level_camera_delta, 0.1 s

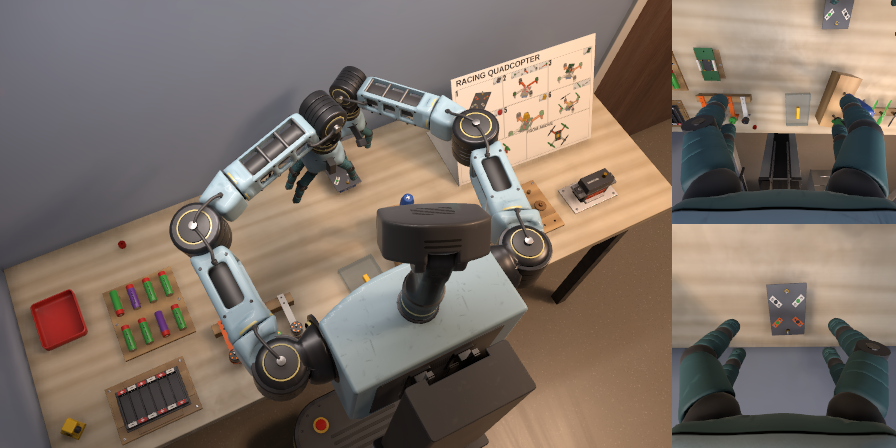R 62 1333 949, 1 100 -1, -90 0 -43, 92, tips 19 -54 131, 19 54 132, -19 54 132, -19 -54 132. L 5 1168 743, 0 100 0, 90 0 44, 112, tips 19 66 131, 19 -66 131, -19 -66 131, -19 66 131. Base. Camera 1477, 3 88 48, 100 -3 0

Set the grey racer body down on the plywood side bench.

R500546500500500500471t500505501i500492501m500492501r500508501 L500500500 B500500500
